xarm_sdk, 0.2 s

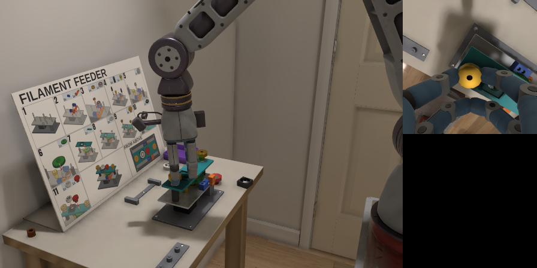R 746 130 113, -5 -3 -100, 56 -83 0, 18, tips 19 -17 145, 18 17 146, -18 4 141, -18 -4 141. Base. Camera 396 762 495, 41 -83 -37, -90 -44 -1
arm.set_servo_cartesian([746.0, 130.2, 112.7, -179.9, 3.4, 33.9])
arm.set_gripper_position(124)
arm.move_thumb(18.6, -17.0, 145.4)
arm.move_index(18.4, 17.4, 146.1)
arm.move_middle(-18.4, 4.4, 141.1)
arm.move_ring(-18.4, -4.1, 141.1)
base.move(0.0, 0.0, 0.0)

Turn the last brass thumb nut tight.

arm.set_servo_cartesian([744.8, 133.1, 113.7, -179.9, 2.9, 23.9])
arm.set_gripper_position(22)
arm.move_thumb(18.5, 29.1, 110.9)
arm.move_index(18.4, -41.1, 88.8)
arm.move_middle(-18.4, -40.1, 96.7)
arm.move_ring(-18.4, 40.0, 96.1)
